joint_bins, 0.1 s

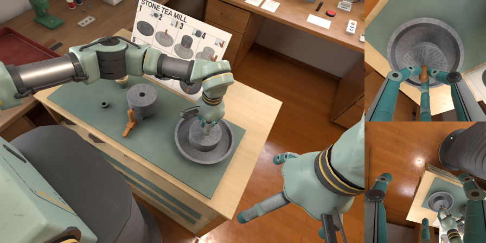R joints 113 70 -84 120 -122 140 91, 360 -355 1126, 0 0 -100, 0 100 0, 142, tips 0 -82 147, 71 41 147, -71 41 147. L joints 77 -4 -82 64 -140 108 125, 540 -100 892, 3 -5 -100, -5 100 -5, 14, tips 0 12 146, 15 -8 146, -13 -8 146. Torso joints 377. Base. Camera 156 -251 1525, 45 30 -84, 63 -77 7

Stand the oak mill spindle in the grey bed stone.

128 128 128 128 128 128 128 255 128 128 128 128 128 128 128 128 128 127 128 128 129 128 128 129 0 128 128 128 128 128 128 128 128 128 128 128 128 128
